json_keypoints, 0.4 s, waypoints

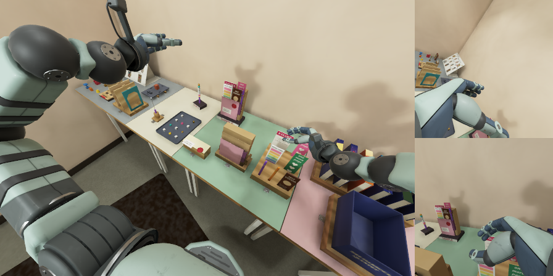R 573 -101 278, 30 75 -59, 95 -32 7, 28, tips 13 18 105, 20 59 106, 5 60 105, -9 34 55. L 508 306 553, 85 -52 -7, -51 -85 11, 81, tips 13 10 103, 18 -89 104, 3 -89 105, -11 -90 102. Base. Camera 126 32 673, 61 26 -75, 39 -92 0
{"right": {"points": [537.1, -191.1, 348.7, 549.6, -93.1, 276.5, 595.4, -108.3, 279.9], "thumb": [12.8, 18.2, 104.6], "index": [19.7, 58.5, 105.6], "middle": [5.1, 59.9, 105.3], "ring": [-8.5, 33.9, 55.4]}, "left": {"points": [406.1, 368.3, 561.2, 482.4, 262.9, 557.9, 534.0, 348.6, 547.2], "thumb": [12.6, 10.3, 103.3], "index": [17.8, -89.0, 104.3], "middle": [3.4, -89.5, 105.3], "ring": [-10.6, -90.1, 102.1]}, "base": [0.0, 0.0, 0.000]}

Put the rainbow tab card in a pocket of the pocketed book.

{"right": {"points": [602.0, -160.4, 288.4, 589.6, -92.3, 187.7, 635.0, -99.6, 187.7], "thumb": [12.8, 20.2, 104.6], "index": [19.7, 58.2, 105.6], "middle": [5.1, 58.3, 105.4], "ring": [-8.8, 33.9, 56.1]}, "left": {"points": [406.2, 369.0, 561.0, 482.4, 263.5, 557.7, 534.0, 349.2, 547.1]}}
